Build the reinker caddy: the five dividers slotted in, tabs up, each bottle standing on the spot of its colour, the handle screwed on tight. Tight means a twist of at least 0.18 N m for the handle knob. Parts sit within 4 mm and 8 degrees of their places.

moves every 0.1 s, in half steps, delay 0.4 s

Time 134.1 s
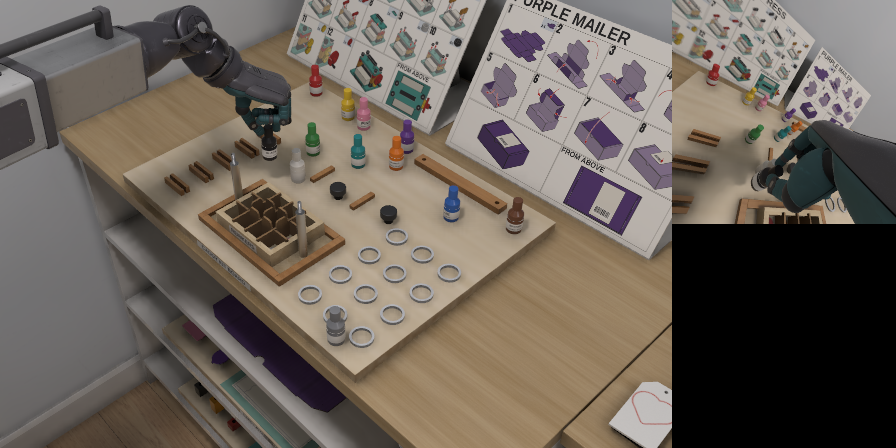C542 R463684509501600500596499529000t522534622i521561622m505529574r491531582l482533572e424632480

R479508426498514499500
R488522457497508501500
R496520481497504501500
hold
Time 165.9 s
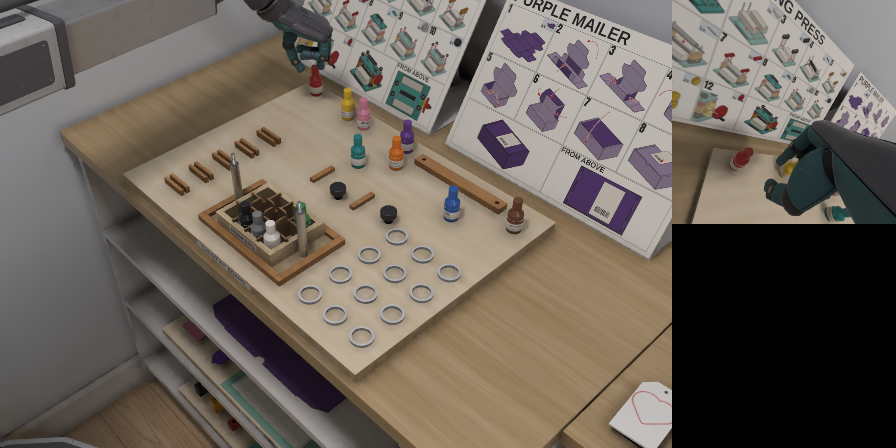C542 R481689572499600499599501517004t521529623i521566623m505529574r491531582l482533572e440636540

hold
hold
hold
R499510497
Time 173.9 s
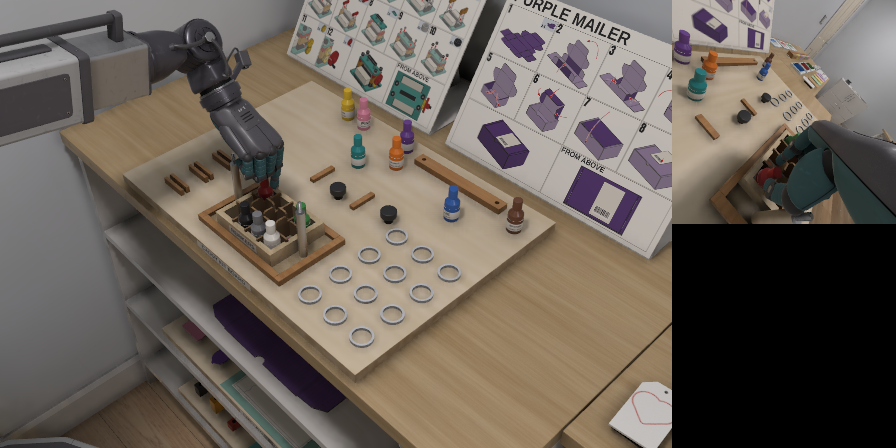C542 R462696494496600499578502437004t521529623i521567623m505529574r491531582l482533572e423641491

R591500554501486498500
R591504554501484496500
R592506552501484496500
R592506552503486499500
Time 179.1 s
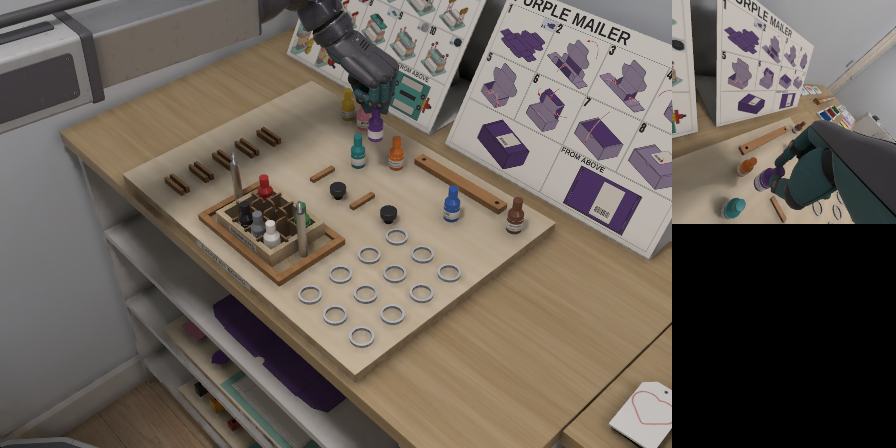C542 R505679515501600501591500458000t518537622i522562622m505529574r491531582l482533572e462628508

R426508425499508502500
R426508425499508502500
R426508425499510502500
R430510431499510502500
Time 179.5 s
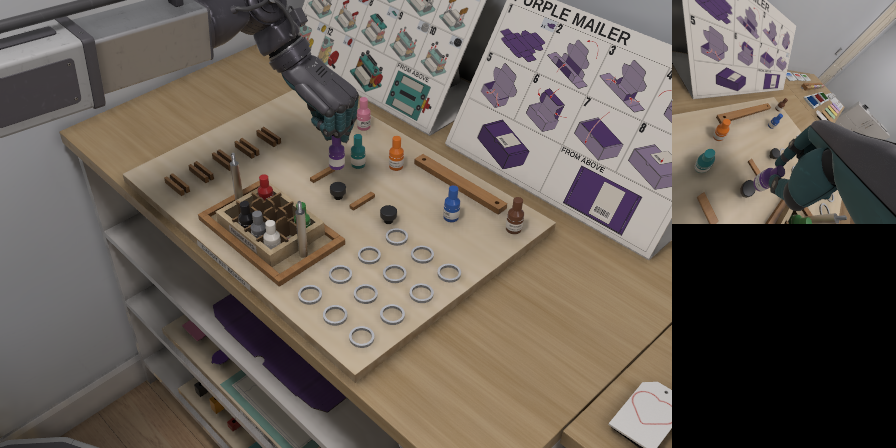C542 R489681499500600500587500452000t518536622i521562622m505529574r491531582l482533572e446629495

R448510446
R469510465499504502500
R487506484
R498502495
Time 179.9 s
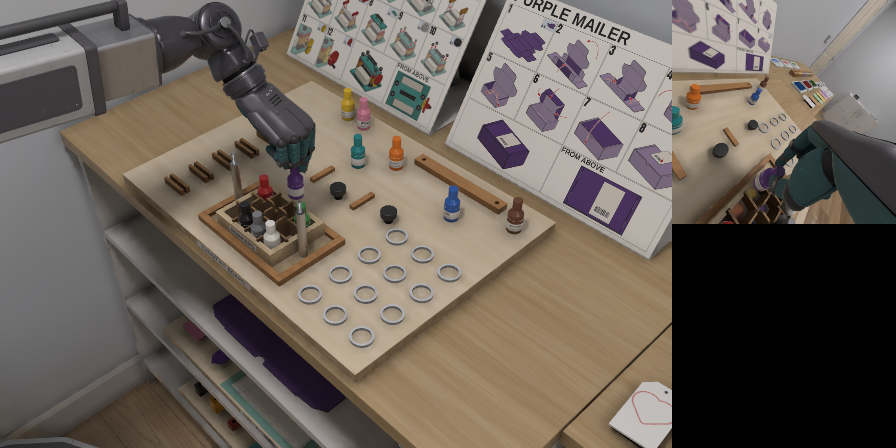C542 R473683483500600500584500446000t518536622i521562622m505529574r491531582l482533572e431630481

hold
hold
hold
hold
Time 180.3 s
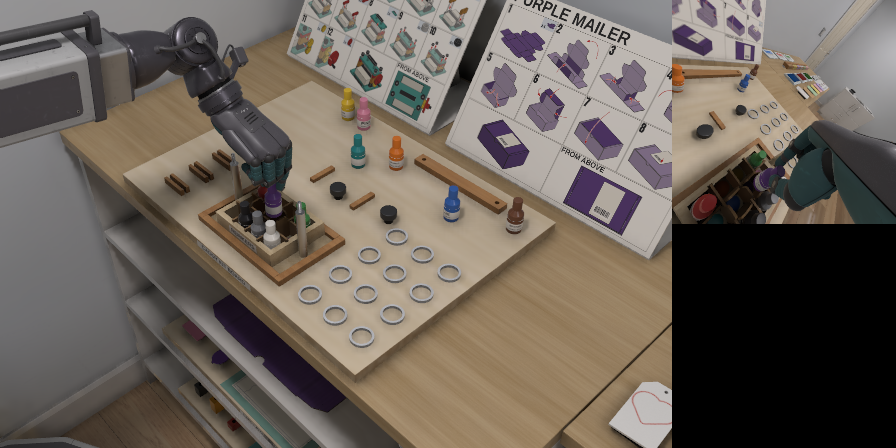C542 R467684477500600500583500444000t518536622i521562622m505529574r491531582l482533572e423631474

R502502501
hold
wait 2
R501502503499500497500
R500506506500500496500
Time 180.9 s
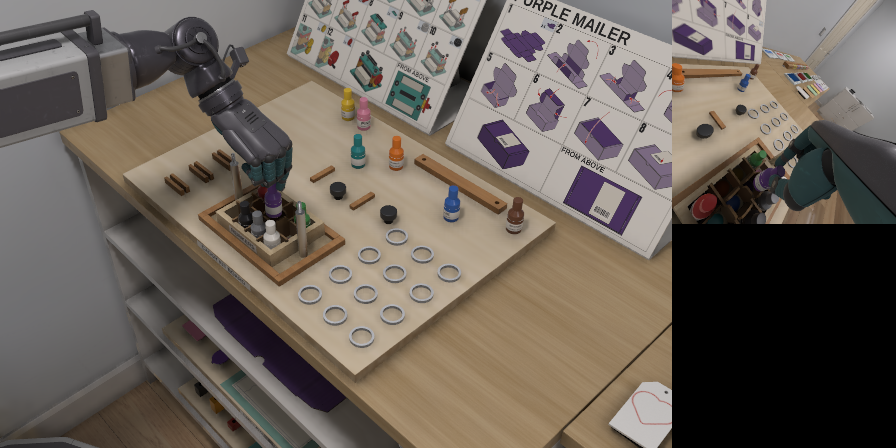C542 R467684477499600500583501444000t518536622i521562622m505529574r491531582l482533572e423631474

R498514506
R499520502501500498500
R503516499
R503506499
hold
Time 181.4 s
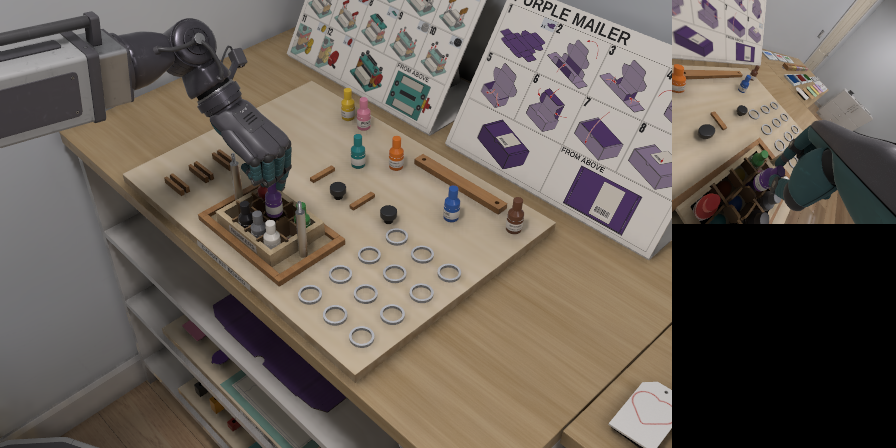C542 R467685478501600500583499444000t518536622i521562622m505529574r491531582l482533572e422632475

hold
R503502499
R503506499
R503520499
R503532499
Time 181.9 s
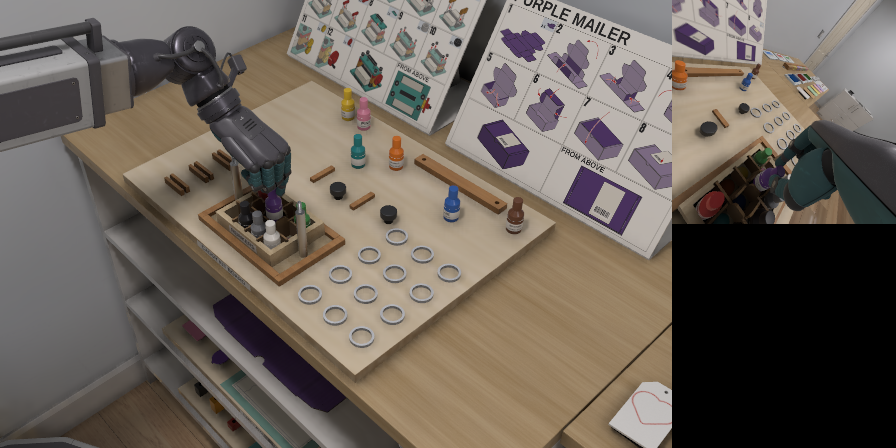C542 R466688478502600500583498444000t518536622i521562622m505529574r491531582l482533572e422635475

R503538499
R503534499
R503522499
hold
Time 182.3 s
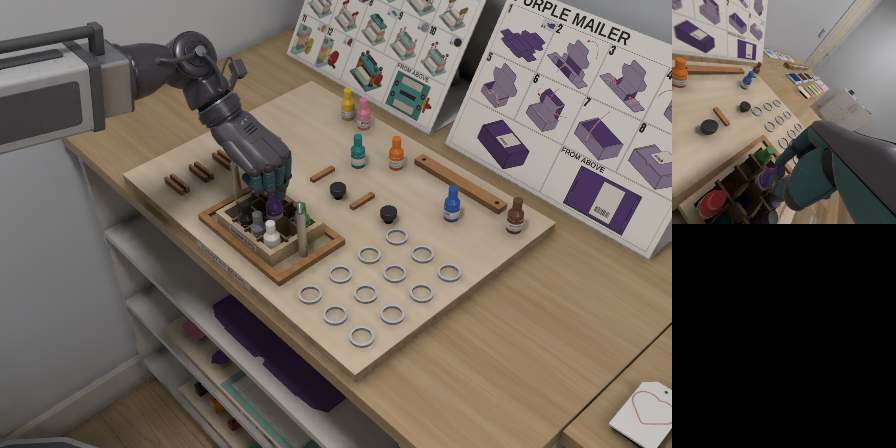C542 R467691478502600500583498444000t518536622i521562622m505529574r491531582l482533572e422636475

Rt503499501i500496500
Rt506498501
Rt507492500i500504500
Rt506492499i499504501
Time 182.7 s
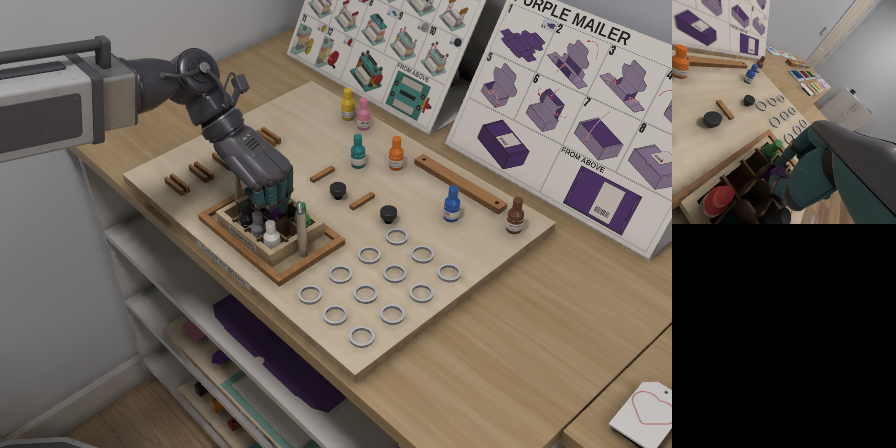C542 R467696478502600500583498444000t518536622i521561622m505529574r491531582l482533572e422642475

Rt502492499
Rt497498500i500504501
Rt496502500
Rt496503500i501503500
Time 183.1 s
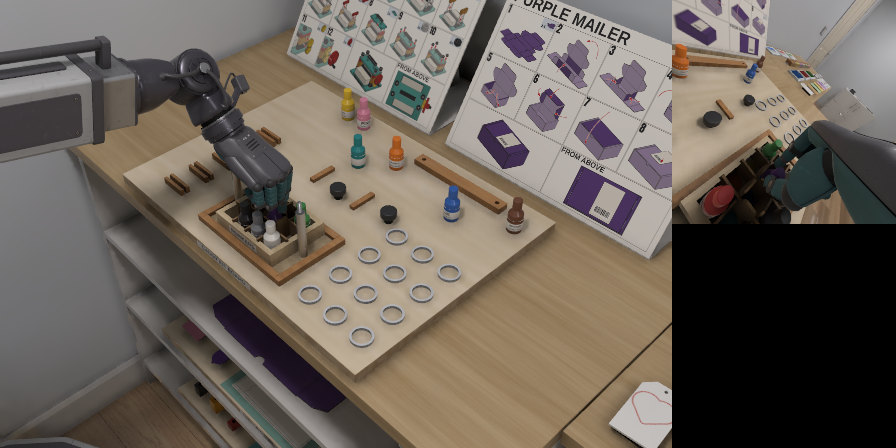C542 R467696478502600500583498444000t524531623i521562623m505529574r491531582l482533572e422642475

Ri500501500
hold
Ri500499500
Ri500498500
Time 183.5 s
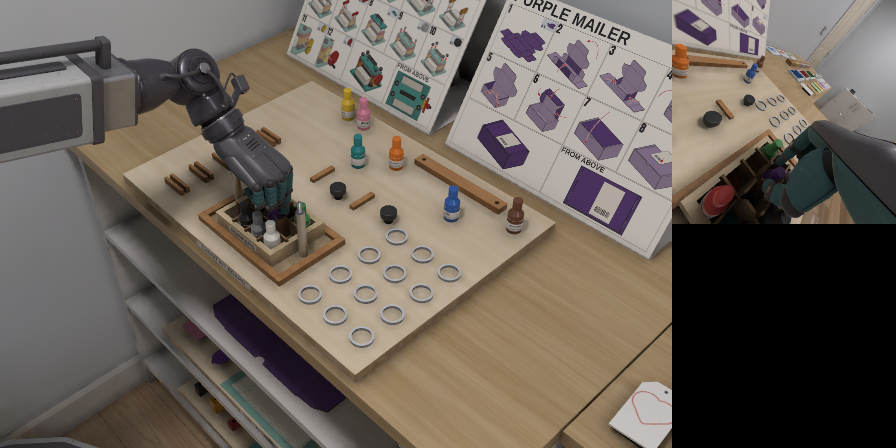C542 R467696478502600500583498444005t522528622i521567623m505529574r491531582l482533572e422642475

hold
Ri500499500
Ri500501500
R502496501
R508480514500498500500
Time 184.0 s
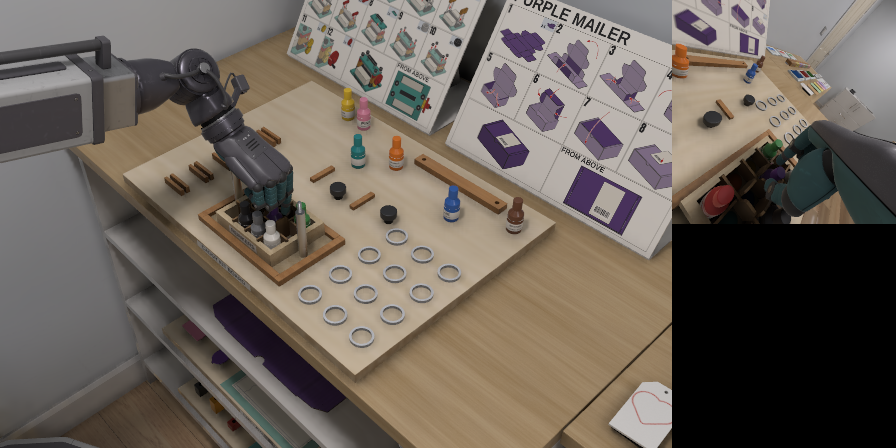C542 R467696478502600500583498444004t521529622i521567623m505529574r491531582l482533572e422642475

R518466531500496500500
R537474561500492500500
R550490588500490500500
R558500601500490500500
R558500601500490500500
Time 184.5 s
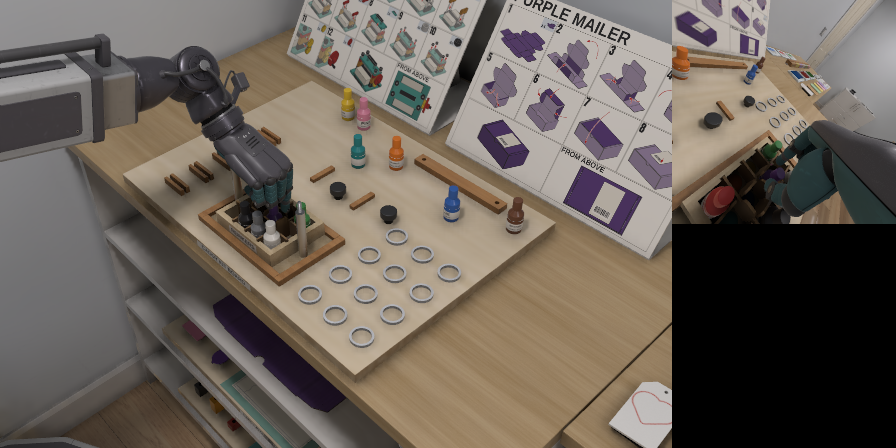C542 R467695479502600500583498444004t521529622i521567623m505529574r491531582l482533572e423640476

R556500600502490501500
R555500602502488501500
R556500600502488501500
R557500599502490501500
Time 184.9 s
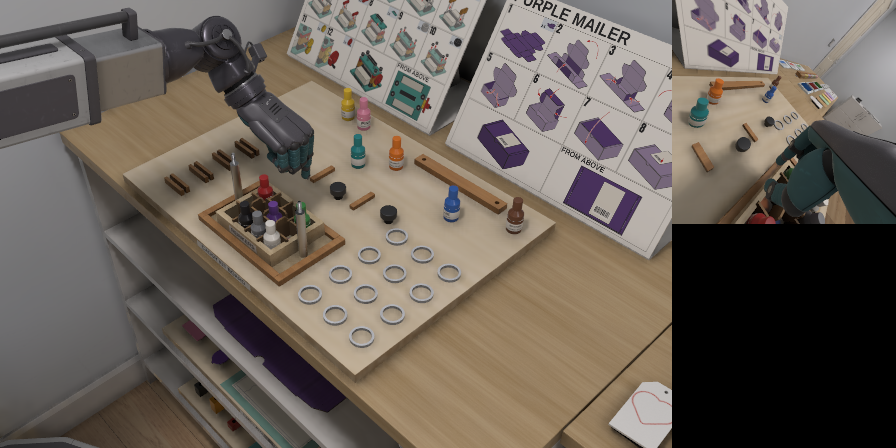C542 R476691496502600499586498449004t521529622i521567623m505529574r491531582l482533572e431638490

R558500601502490501500
R557500599500488500500
R557500599500488500500
R552502593502490501500
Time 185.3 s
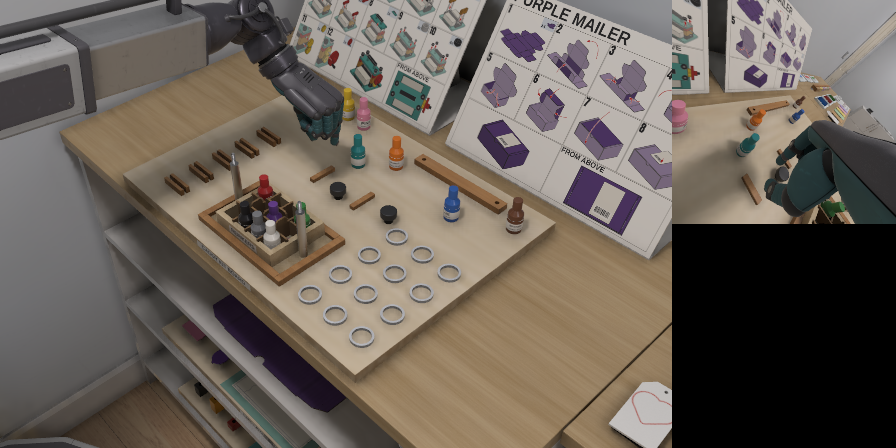C542 R487691517501600499590499456004t521529622i521567623m505529574r491531582l482533572e443638508

R541504573502492501500
R529504547
R513502522
hold
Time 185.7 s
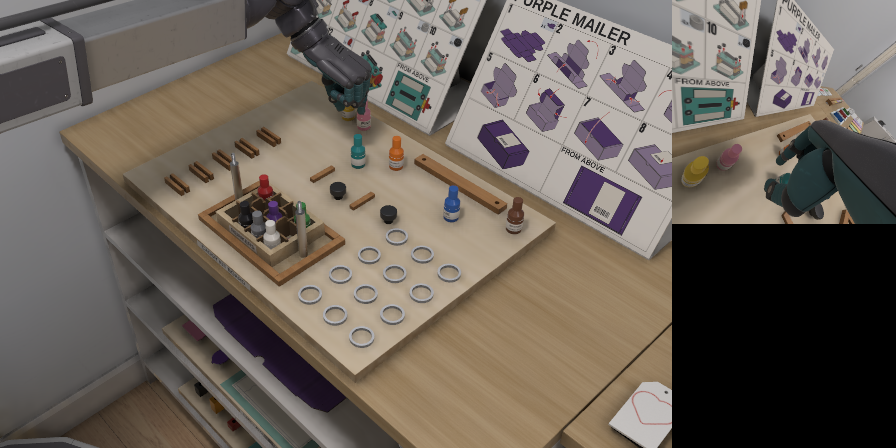C542 R499691539500600499593499463004t521529622i521567623m505529574r491531582l482533572e455639527

R501500498
hold
R501502498
R496510499
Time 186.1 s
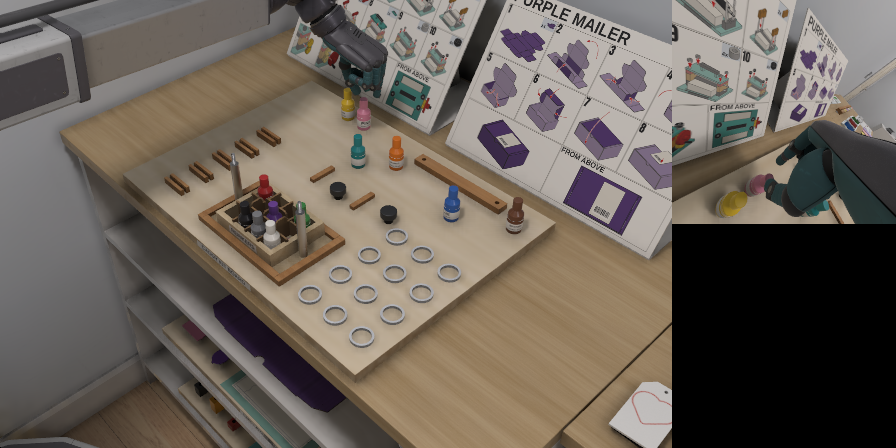C542 R505692551500600499594500467004t521529622i521567623m505529574r491531582l482533572e462639538

R491518501
R494522500502498501500
R498520499
hold
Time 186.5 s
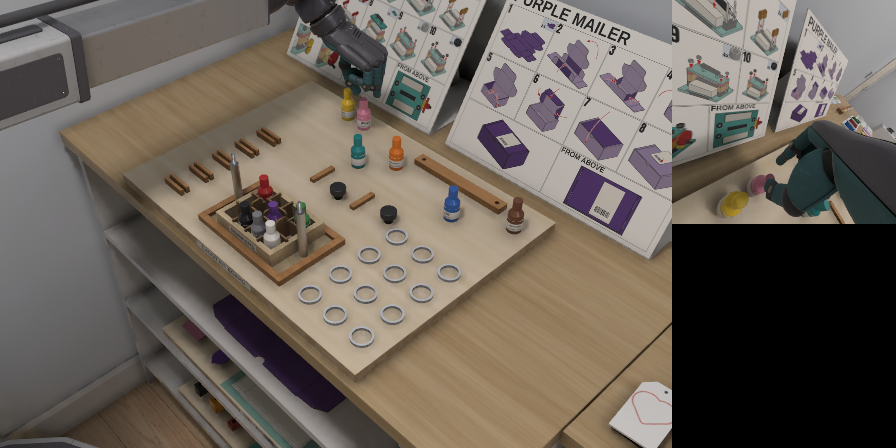C542 R505692551500600499594500467004t521529622i521567623m505529574r491531582l482533572e461640537

hold
R501500498
hold
hold
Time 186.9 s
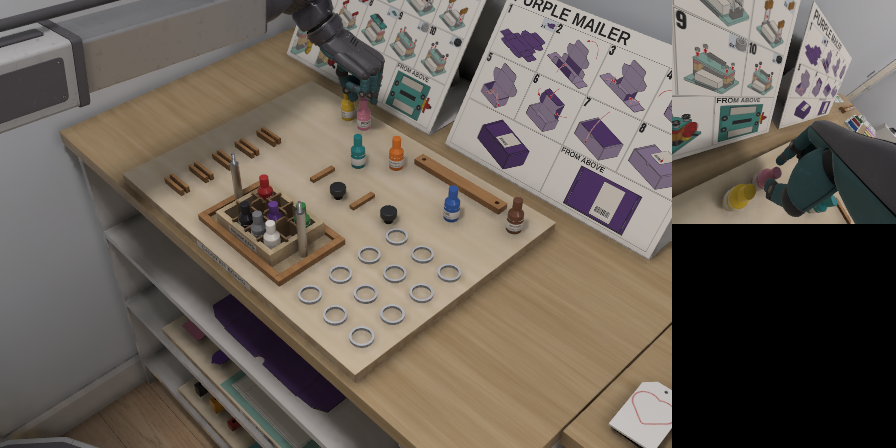C542 R504696551500600500595500468004t521529622i521567623m505529574r491531582l482533572e460643537

hold
hold
R501498498
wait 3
Rt500506500i500494499
hold
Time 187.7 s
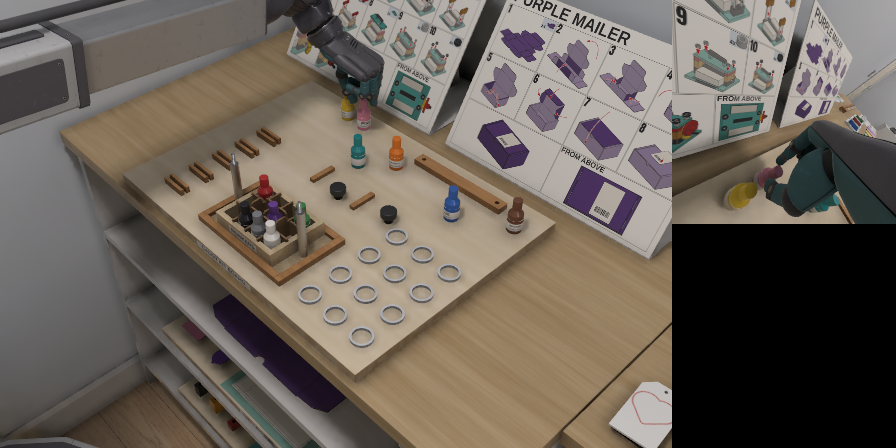C542 R504697551500600500595500468004t521529622i521567623m505529574r491531582l482533572e460644537

Ri500494499
hold
Rt499503500i500496499
Rt499505500i500495499
Rt499507499
Rt499508498
